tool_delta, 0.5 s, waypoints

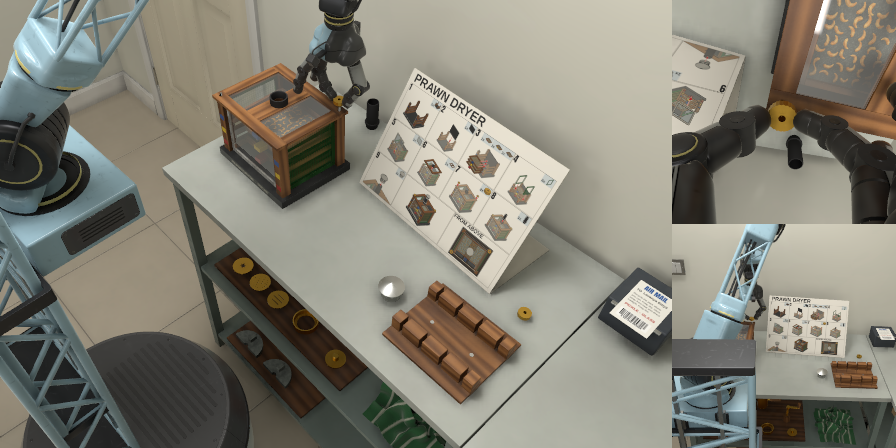R 5 847 1156, 0 100 0, -78 0 63, 19, tips 0 -24 175, 30 94 177, 0 18 176, -30 95 176. Camera 1066, 0 74 67, 100 0 0

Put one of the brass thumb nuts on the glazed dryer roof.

R500499507500500500485t500516495i500500500m500477491r500500500
